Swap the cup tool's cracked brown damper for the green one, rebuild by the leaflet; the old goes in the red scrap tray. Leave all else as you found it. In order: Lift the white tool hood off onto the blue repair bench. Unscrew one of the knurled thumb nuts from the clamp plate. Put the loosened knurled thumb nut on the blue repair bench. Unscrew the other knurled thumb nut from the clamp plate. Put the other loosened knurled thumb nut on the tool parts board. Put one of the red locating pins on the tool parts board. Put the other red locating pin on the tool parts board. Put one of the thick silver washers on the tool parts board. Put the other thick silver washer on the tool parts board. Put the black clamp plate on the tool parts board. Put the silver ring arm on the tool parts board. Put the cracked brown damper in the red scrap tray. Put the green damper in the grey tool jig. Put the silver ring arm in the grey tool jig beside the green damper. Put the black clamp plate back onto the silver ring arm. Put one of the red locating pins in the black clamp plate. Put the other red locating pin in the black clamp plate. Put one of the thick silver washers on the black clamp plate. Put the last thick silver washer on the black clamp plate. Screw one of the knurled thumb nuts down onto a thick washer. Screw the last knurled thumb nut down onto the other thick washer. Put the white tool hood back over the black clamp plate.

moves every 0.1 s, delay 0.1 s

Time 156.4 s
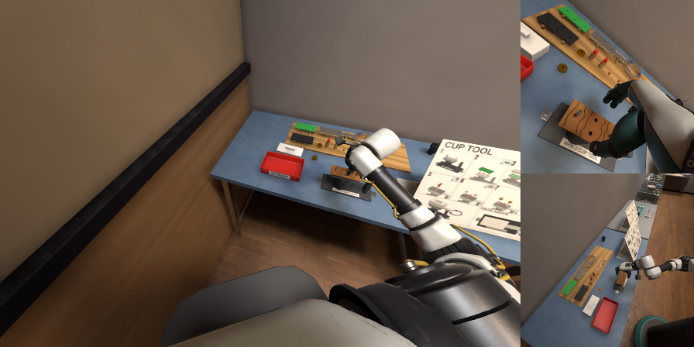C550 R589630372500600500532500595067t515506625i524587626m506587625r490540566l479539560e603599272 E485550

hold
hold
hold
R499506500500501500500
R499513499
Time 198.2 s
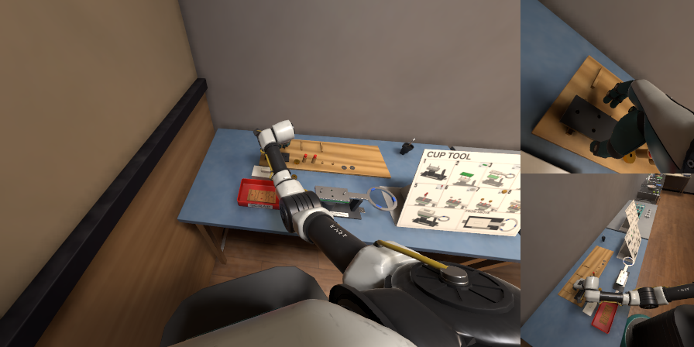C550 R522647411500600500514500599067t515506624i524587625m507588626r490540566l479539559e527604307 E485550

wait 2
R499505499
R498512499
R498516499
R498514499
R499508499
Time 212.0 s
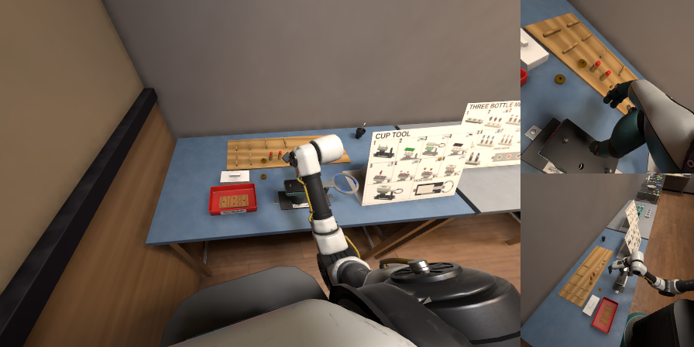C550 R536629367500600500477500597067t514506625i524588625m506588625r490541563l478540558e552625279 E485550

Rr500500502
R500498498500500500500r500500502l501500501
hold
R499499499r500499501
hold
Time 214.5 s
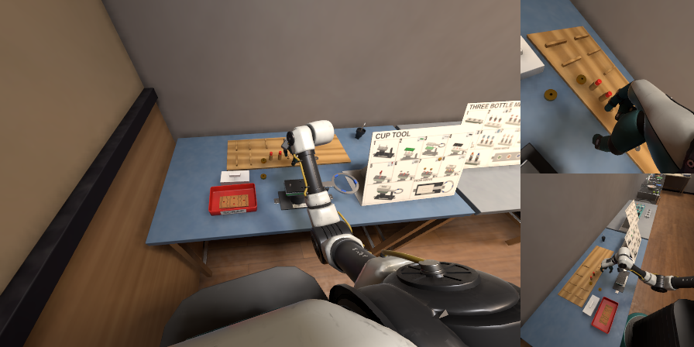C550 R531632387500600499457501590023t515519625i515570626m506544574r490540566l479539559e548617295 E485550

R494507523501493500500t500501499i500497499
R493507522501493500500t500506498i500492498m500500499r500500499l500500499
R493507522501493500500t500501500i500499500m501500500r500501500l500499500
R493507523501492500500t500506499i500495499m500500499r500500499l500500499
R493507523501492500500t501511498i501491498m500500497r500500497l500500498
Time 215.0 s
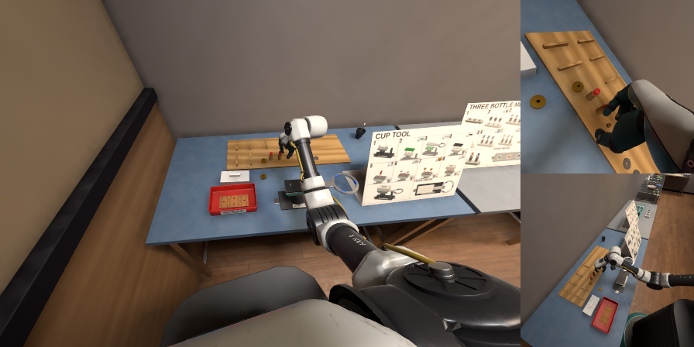C550 R528637399500600500445500584013t515526624i516564625m507544574r490540565l479539559e545609304 E485550

R493507523500493500500t500499500i500501500m500500501r500500501l500500501
R493507522500493500500t500502500i500499500m500500501r500500501l500500501
R494506520501493500500t499496502i499507502m500500502r500500502l500500502
R495505516501495500500
R497502508501497500500
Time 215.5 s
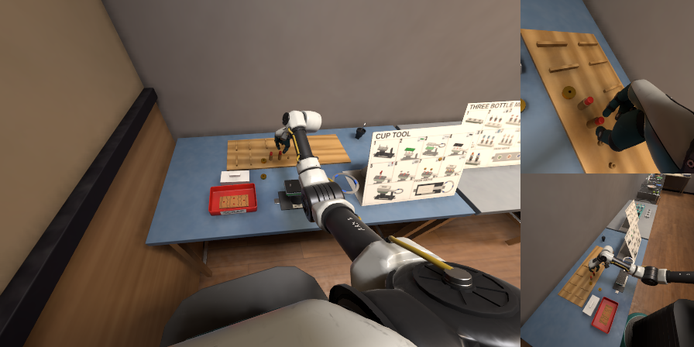C550 R525641410500600499436501577012t515528624i515565625m507543574r490540566l478539560e541598314 E485550

hold
hold
hold
R499503498
R499509497
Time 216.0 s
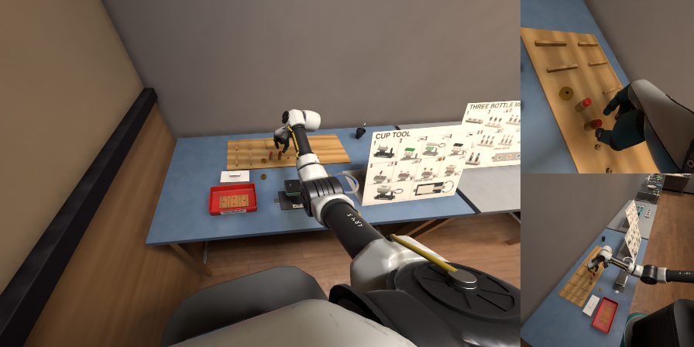C550 R525642411500600500435500576013t515527625i515566626m507544574r490540566l478539560e541597315 E485550

R499512497
R499509498
R499505498
hold
hold
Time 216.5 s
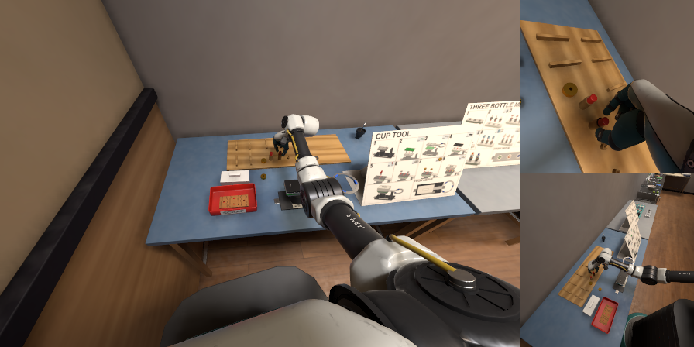C550 R525647410500600500435500576013t515527625i515566626m507544574r490540566l478539560e540598314 E485550

hold
Rt500507500i500494500
hold
Rt500507500i500493500
Rt500502499i500497499
Rt501506498i501493498m500500499r500500499l501500499
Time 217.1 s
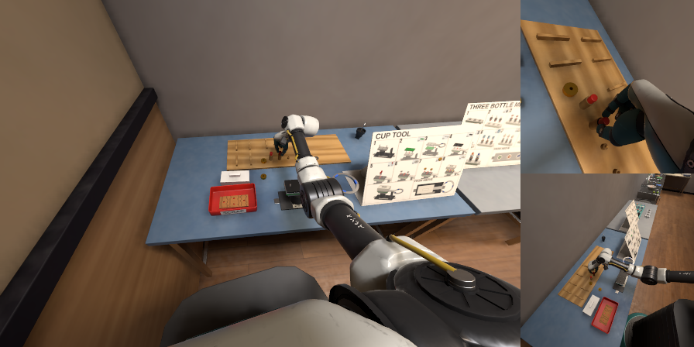C550 R524647410500600500435500576003t515534625i515560626m507544574r490540566l478539560e540598314 E485550

Rt501510497i502490497m500500497r500500497l501500497
R500496499i501492497
R500489499m500500497r500500497l501500497
R499481499m500500497r500500497
R499476499i501492498m500500497r500500497l501500498
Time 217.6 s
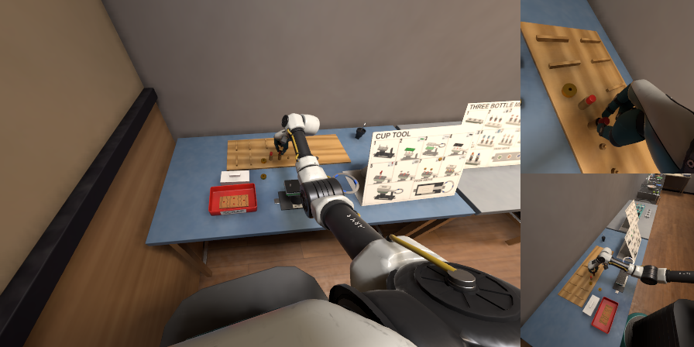C550 R525644411500600500435500576002t515535624i516559625m507544570r490540562l479539556e541598314 E485550

R499475498m500500497r500500497l500500498
R500473497
R501473493500499500500m500500497r500501497l500500498
R504475480500497501500
R508479465500494501500m500500497l500501498
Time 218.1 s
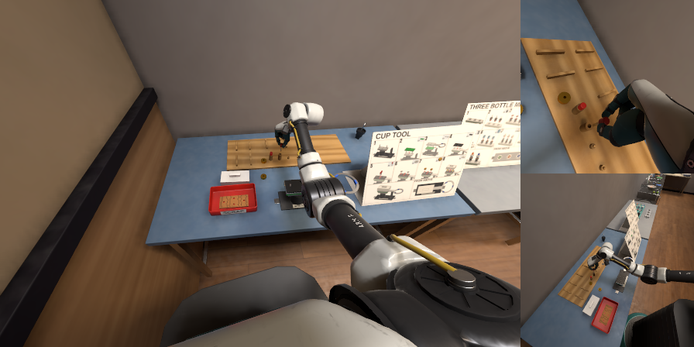C550 R525631408500600501434499575002t515535624i516559626m507544566r490541558l479539553e543599313 E485550

R512483452500492500500
R513485447499490500500m500501498r499501499l500501499
R513486444499490500500
R513487446499490501500
R513487445499490501500m500500499r500502499l500501499
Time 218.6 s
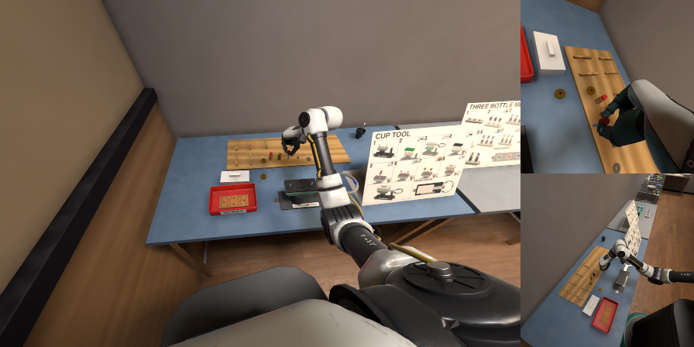C550 R532624383500600501423499564002t515535624i516559626m507545563r490541557l478540552e559612298 E485550

R513487446499489501500
R513487447499490500500
R512489450499491500500
R508497461498493501500
R504505476498495501500
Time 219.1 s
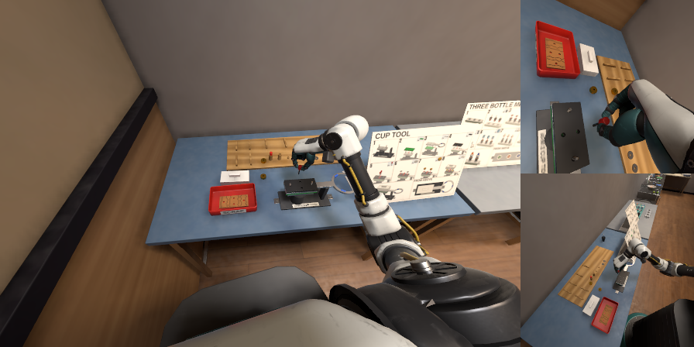C550 R538620359499600501414499551002t515535624i516559626m507545563r490543556l478541551e586609284 E485550

R500506489
hold
hold
hold
R500499500
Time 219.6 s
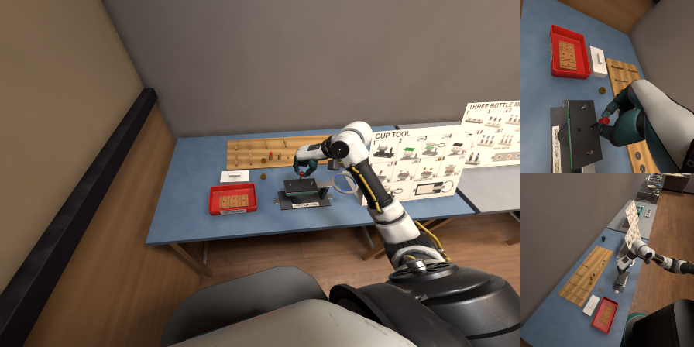C550 R538622356499600500413499549002t515535624i516559626m507545563r490543556l478541551e590608281 E485550

hold
R501500499501500501500
R500502499
R500503500501500500500
R499504500
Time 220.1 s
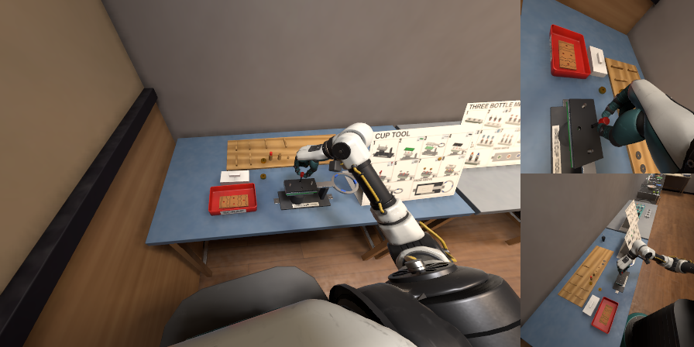C550 R539623356498600501413498549002t515535624i516559626m507545563r490543556l478541551e591608280 E485550

R499504500
R498504499
R498504499
R499504499
R499504500
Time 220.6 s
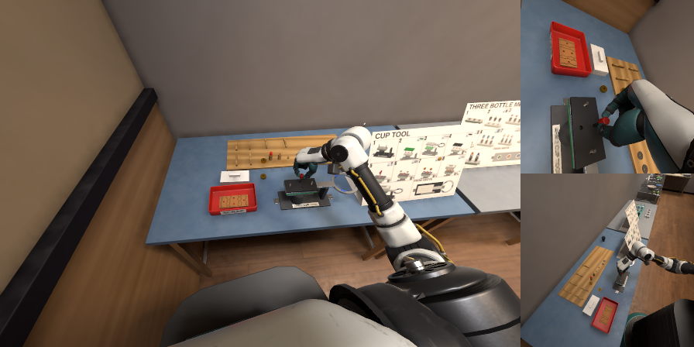C550 R539625356498600501413498549002t515535624i516559626m507545563r490543556l478541551e590609279 E485550

R499504500
R499504500
R499504499
R499504499
R499504500
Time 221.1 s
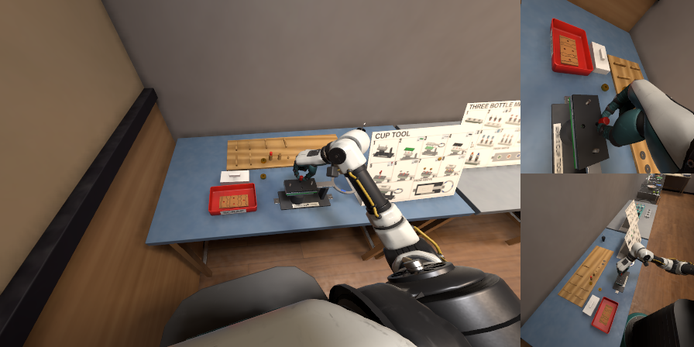C550 R539628356498600501413498549002t515535624i516559626m507545563r490543556l478541551e589610278 E485550

R499504500
R498505499
R499505499
R499504500
R499504500
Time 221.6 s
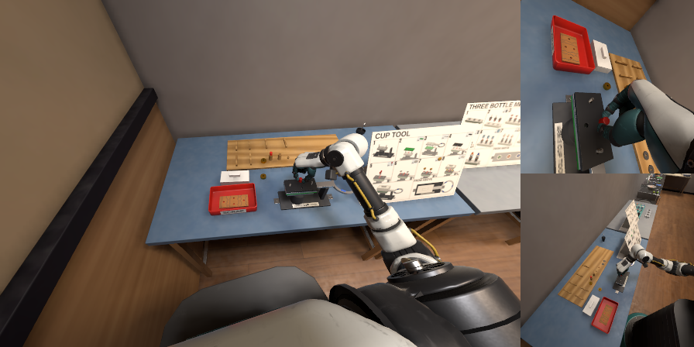C550 R539631356498600501413498549002t515535624i516559626m507545563r490543556l478541551e588611277 E485550

R499503499
R499501499
R499499500
hold
hold
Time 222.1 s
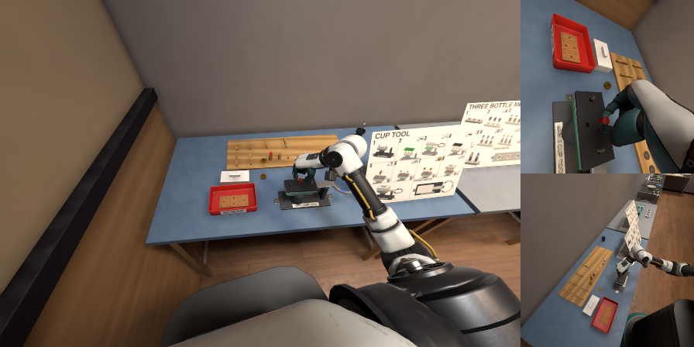C550 R539632357498600501413498549002t515535624i516559626m507545563r490543556l478541551e588612277 E485550

R499499499
hold
hold
Rt501505498i501494498
Rt500501500i500499500
Rt500498500i500502500
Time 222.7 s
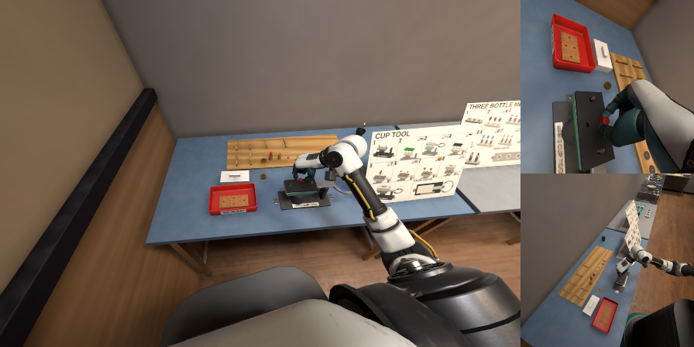C550 R539632356498600501413498549003t515535624i516559626m507545563r490543556l478541551e588612276 E485550

R499497499t500496500i500504500
R499487500t500493500i499506500m500500501r500499501l500500501
R497477504i499506500m500499505r500498504l500499503
R490480519500503500500i499503500m500499504r500499503l501497504
R482491535500507500500i500501500m499499507r500499506l501498505
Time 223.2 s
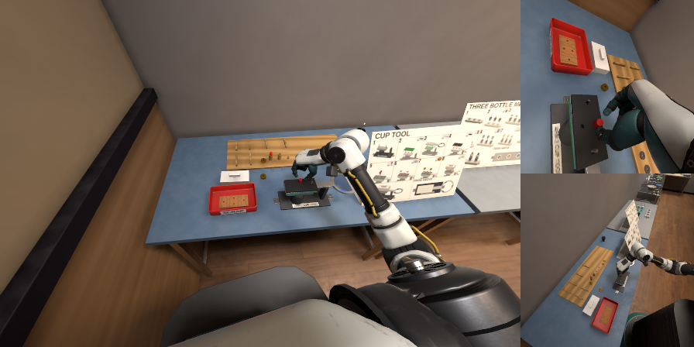C550 R538626359498600501414498551013t515527624i515567626m507544566r490541559l478540554e585611281 E485550

R476503546500509499500
R474511550500509499500m500501504l501500503
R474516549500509499500m500500502r500500502
R475517548500509499500m500500502r500500502l500500502
R476517548500510499500m500500502r500500502
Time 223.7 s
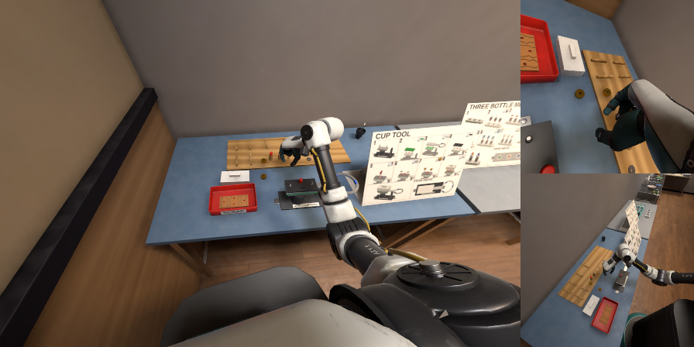C550 R526632383498600500423499563013t515527624i515567626m506543572r490541564l479539558e554614297 E485550

R476517549501510499500m500500502
R476517548501509499500r500499501
R477515545501509498500
R482512537501508499500
R487508526502506499500
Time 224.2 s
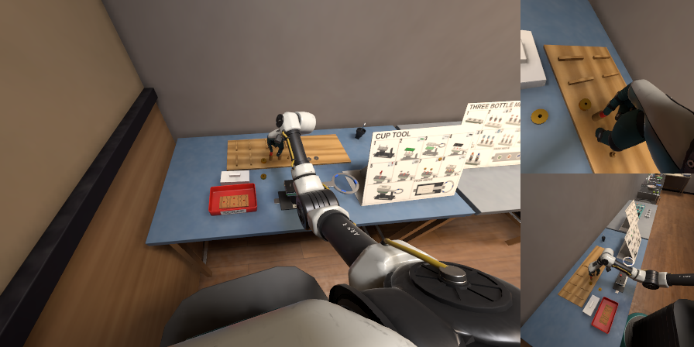C550 R515641407499600498434501575013t515527624i515567626m506543574r490540566l478539559e536601311 E485550

R494503513
R498500504
hold
hold
hold
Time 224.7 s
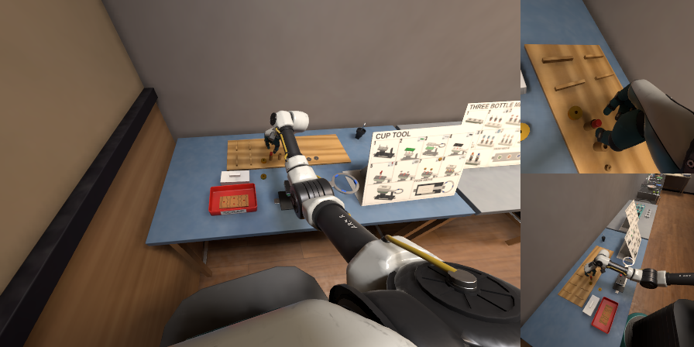C550 R514641410500600500435500576013t515527624i515567626m506543574r490540566l478539559e534598314 E485550

R498504499
R498510498
R499512497
R500511498
hold
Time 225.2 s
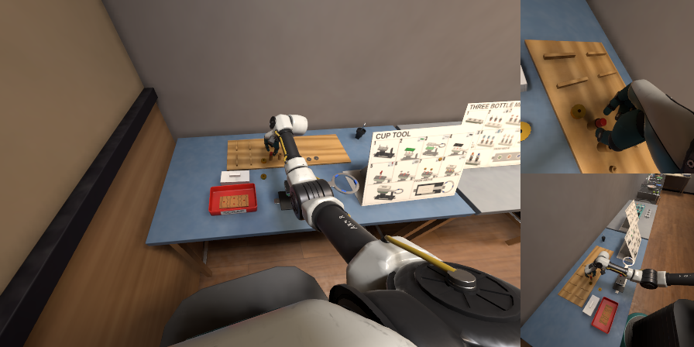C550 R514646410500600500435500576013t515527624i515567626m506543574r490540566l478539559e534598313 E485550

R499501499
hold
R499498498
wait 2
Rt500505500i500493500
hold
Rt500505500i501493500
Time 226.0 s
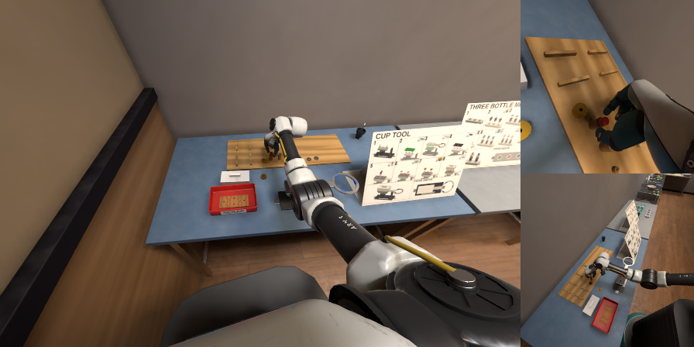C550 R514647410500600500435500576009t515529624i515563626m506543574r490540566l478539559e534598313 E485550

Rt500504500i501495499
Rt500504500
Rt500501499i500497499
Rt501505498i501493498m500500499r500500499
Rt501509497i501490497m500500497r500500497l501500497
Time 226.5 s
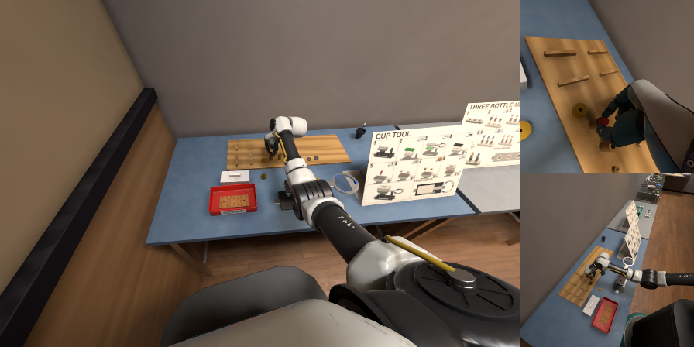C550 R514647410500600500435500576003t515533624i516559626m506543574r490540566l478539559e534598313 E485550

R499494499
R499485499t501508498m500500497r500500497
R499477498m500500497r500500497l501501497
R500475498m500500497r500500497
R500475497m500500497r500500497l500501498
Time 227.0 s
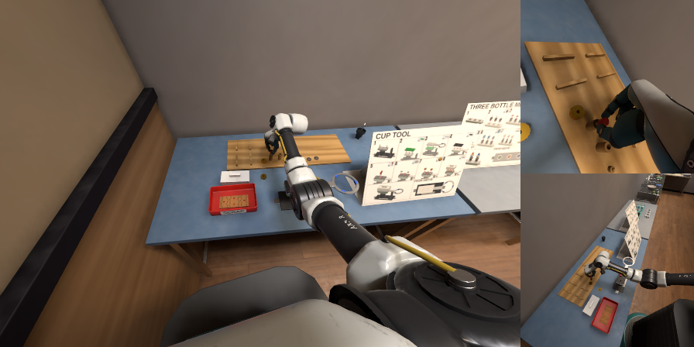C550 R513641409500600500435500576002t515533624i516557625m507544569r490540561l479539555e534598313 E485550

R500472497m500500497r500501497l500500498
R504473488500498500500
R510475474500496500500m500500497r500501498l500501498
R517480460500493500500
R520482452500492500500
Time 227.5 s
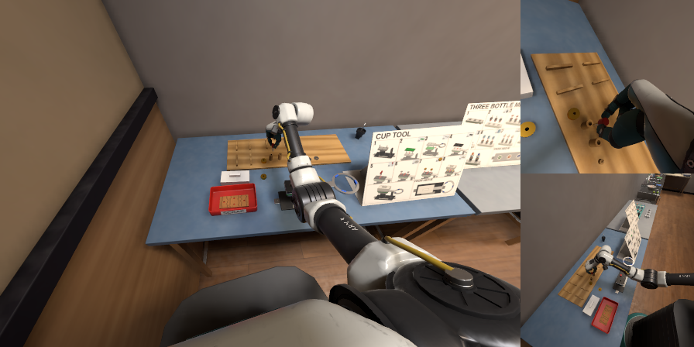C550 R517629403500600501433499574002t515533624i516557625m507544565r490541558l479540552e539604309 E485550

R521484448499491500500m500501498r499501499l500501499
R520484448499491500500
R521484448499491501500
R521485449499492501500r500502499
R521485449499492500500
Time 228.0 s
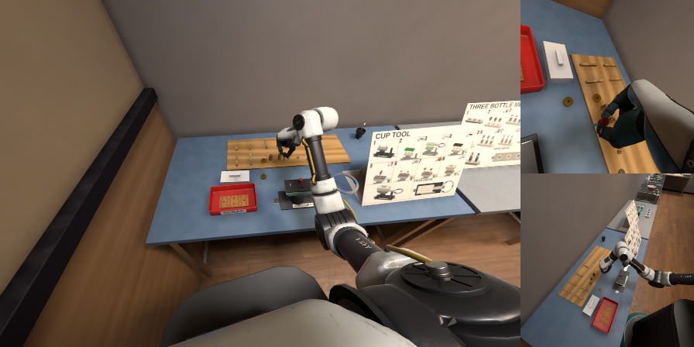C550 R527622378499600502423498563003t515533624i516557625m507545563r490542556l478542551e559614295 E485550

R521486448499491500500
R520489450499491501500
R518494455499492501500
R515500460498493501500
R509509473
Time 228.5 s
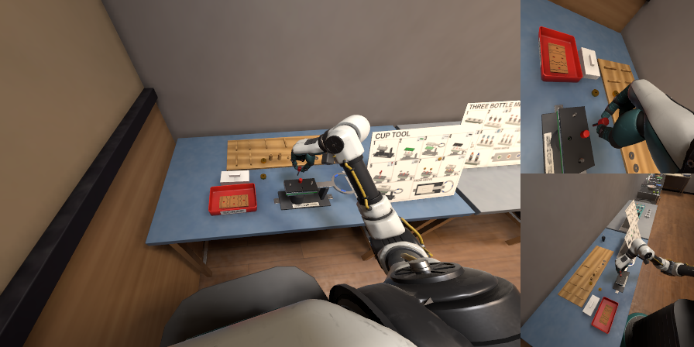C550 R537617355500600502415499552003t515533624i516557625m507545563r490543556l478542551e594605280 E485550

R503515486499498501500
R499512496
hold
hold
hold
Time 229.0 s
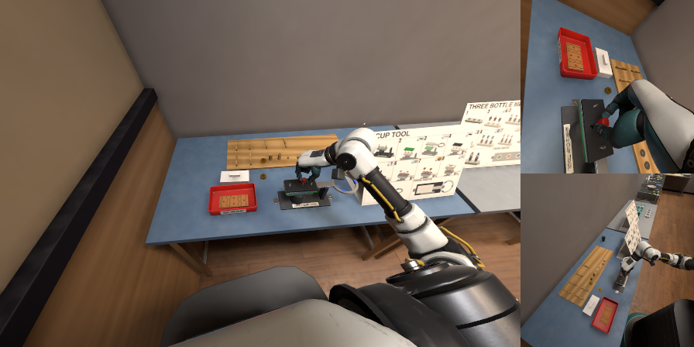C550 R539622349498600501413498550003t515533624i516557625m507545563r490543556l478542551e600602275 E485550

hold
R499499499
hold
R498500500
R499501500501500500500
